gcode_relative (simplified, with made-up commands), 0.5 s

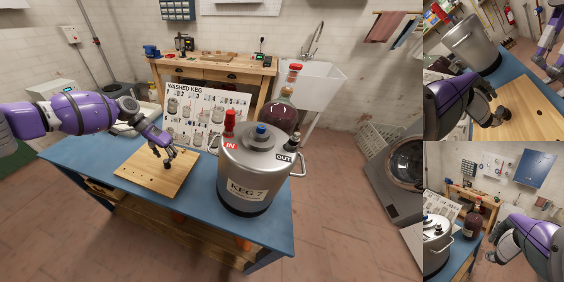R 436 -314 392, 17 32 -93, 97 10 21, 20, tips 15 29 125, 24 64 125, 6 64 125, -10 40 66. L 479 329 86, 0 -1 -100, -6 100 -1, 40, tips 15 -19 125, 24 -74 125, 6 -75 125, -10 -40 66. Base. Head 18 43. Camera 176 27 523, 70 23 -68, 32 -95 0

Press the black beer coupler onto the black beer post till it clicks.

T1 G91 G1 X0.0 Y0.0 Z0.0 A0.0 B0.0 C0.0 S20.0
T2 G91 G1 X-0.4 Y1.1 Z-15.0 A0.0 B0.0 C0.0 S39.4
